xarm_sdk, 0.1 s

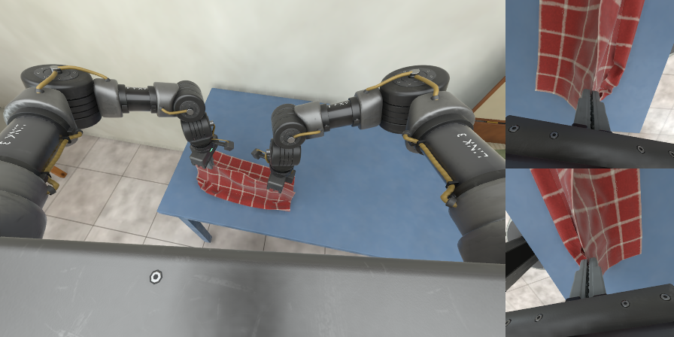R 421 -63 112, 0 0 -100, 96 -29 1, 2. L 493 178 112, 0 0 -100, -96 29 0, 2. Base. Head 3 60. Camera 117 4 754, 50 3 -87, 5 -100 0
right.set_servo_cartesian([420.7, -63.3, 112.1, 179.7, 0.1, 73.0])
right.set_gripper_position(15)
left.set_servo_cartesian([492.6, 178.4, 112.5, -179.7, 0.0, -106.7])
left.set_gripper_position(15)
base.move(0.0, 0.0, 0.0)
head.move(2.9, 60.1)

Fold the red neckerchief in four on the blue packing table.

right.set_servo_cartesian([423.9, -66.0, 137.4, 179.8, 0.2, 73.0])
right.set_gripper_position(21)
left.set_servo_cartesian([496.8, 175.9, 137.7, -179.9, 0.1, -106.8])
left.set_gripper_position(22)
base.move(-0.1, 0.0, 0.0)
